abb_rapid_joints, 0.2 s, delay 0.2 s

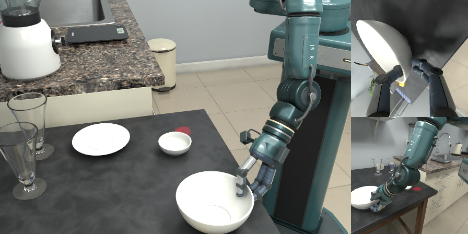R joints 85 -116 71 89 -111 31 -11, 512 3 51, 65 -17 -74, -61 48 -64, 6, tips 0 -10 122, 10 9 124, -10 13 124. Torso joints 759. Camera 1064 180 565, -73 -45 -51, -53 85 0
MoveAbsJ [84.9,-116.5,70.9,89.0,-110.6,31.0,-10.7], vmax, fine, tool0;
g_MoveTo 6.3;
Set_thumb [0.0,-9.8,122.2];
Set_index [9.7,9.3,123.8];
Set_middle [-9.7,12.5,123.5];
Set_torso [758.5];

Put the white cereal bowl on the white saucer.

MoveAbsJ [85.3,-116.6,67.1,91.9,-109.6,30.6,-12.2], vmax, fine, tool0;
g_MoveTo 0.0;
Set_thumb [0.0,11.2,109.2];
Set_index [9.7,-8.1,114.9];
Set_middle [-9.7,-8.5,113.5];
